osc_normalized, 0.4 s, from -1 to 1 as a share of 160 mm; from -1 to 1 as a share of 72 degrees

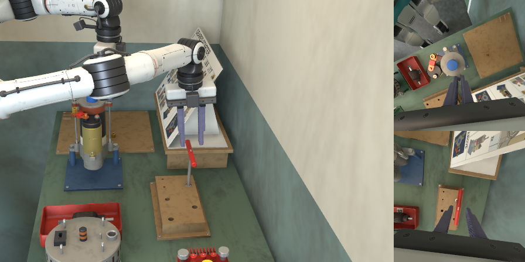R 631 -253 179, 7 -4 -100, 90 -42 8, 39. L 495 -21 249, 0 0 -100, 65 76 0, 9. Base. Camera -68 -1226 846, 52 71 -47, 82 -56 7

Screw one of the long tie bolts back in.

[0.000, 0.000, 0.000, 0.000, 0.000, 0.000, 0.38, 0.000, 0.000, -0.013, -0.002, 0.004, 0.001, 0.71, 0.000, 0.000, 0.000]
